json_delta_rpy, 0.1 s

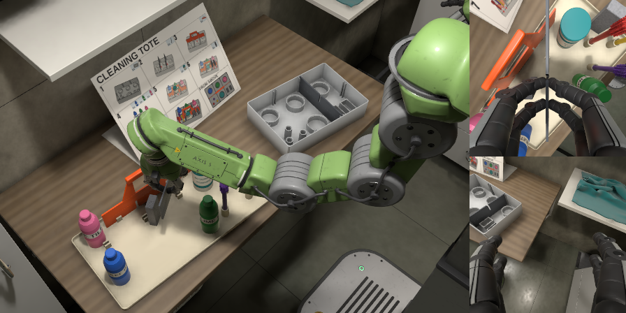R 326 -488 260, 73 15 -67, 36 -91 18, 126, tips 18 -74 147, 18 74 147, -18 74 147, -18 -74 147. L 523 382 166, 11 -14 -98, -86 -51 -3, 0, tips 18 6 146, 18 -8 147, -18 -7 146, -18 7 146. Base. Camera -79 778 1204, 41 -43 -80, -73 -68 -1

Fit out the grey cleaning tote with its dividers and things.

{"left": {"position": {"x": 6.2, "y": -21.2, "z": 4.6}, "rotation": {"roll": -0.1, "pitch": 0.0, "yaw": 2.3}}}
